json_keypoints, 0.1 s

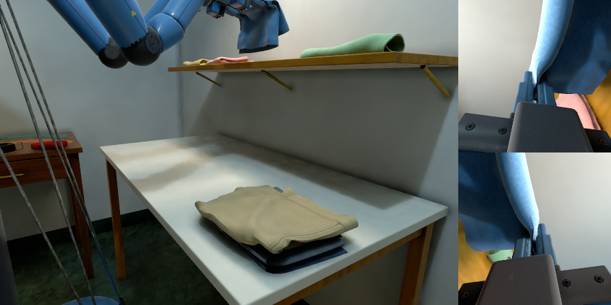R 725 -74 580, 97 0 -26, 26 0 97, 11. L 725 78 580, 97 0 -26, -26 0 -97, 9. Base. Camera 59 -899 350, 52 82 -25, 84 -54 0
{"right": {"points": [609.1, -74.6, 611.4, 721.0, -74.4, 565.5, 728.9, -74.3, 595.0]}, "left": {"points": [609.5, 78.0, 611.7, 721.5, 78.1, 566.2, 729.1, 78.1, 594.3]}, "base": [0.0, 0.0, 0.000]}

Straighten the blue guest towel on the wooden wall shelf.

{"right": {"points": [629.4, -74.7, 609.5, 742.5, -74.5, 566.9, 749.3, -74.5, 594.5]}, "left": {"points": [629.4, 79.2, 609.7, 742.5, 79.2, 567.4, 749.1, 79.3, 593.5]}, "base": [0.0, 0.1, 0.000]}
